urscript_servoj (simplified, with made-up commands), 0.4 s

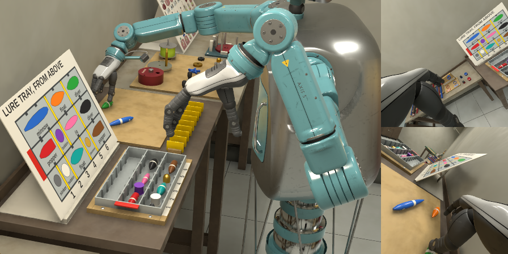R joints 78 53 -82 56 134 -53 -78, 603 -348 56, 11 17 -98, 52 83 20, 45, tips 15 6 124, 16 88 125, 6 44 74. L joints -4 77 75 118 95 -115 18, 309 475 389, 0 0 -100, -100 0 0, 96, tips 15 12 123, 21 -106 124, 4 -106 125. Torso joints 260. Base. Camera 352 1483 900, -2 -89 -45, -100 -1 5
right: servoj([1.3531, 0.9178, -1.4360, 0.9804, 2.3347, -0.9293, -1.3629])
right: rq_move(135)
right: set_thumb([0.015, 0.006, 0.124])
right: set_index([0.016, 0.088, 0.125])
right: set_middle([0.006, 0.044, 0.074])
left: servoj([-0.0692, 1.3520, 1.3148, 2.0657, 1.6508, -2.0039, 0.3128])
left: rq_move(0)
left: set_thumb([0.015, 0.012, 0.123])
left: set_index([0.021, -0.106, 0.124])
left: set_middle([0.004, -0.106, 0.125])
set_torso([0.260])
set_base([0.000, 0.000, 0.0000])

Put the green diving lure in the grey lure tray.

right: servoj([1.4416, 0.9353, -1.5119, 0.9602, 2.1849, -1.0166, -1.2575])
right: rq_move(133)
right: set_thumb([0.016, 0.005, 0.124])
right: set_index([0.016, 0.089, 0.125])
set_base([0.000, 0.000, 0.0002])
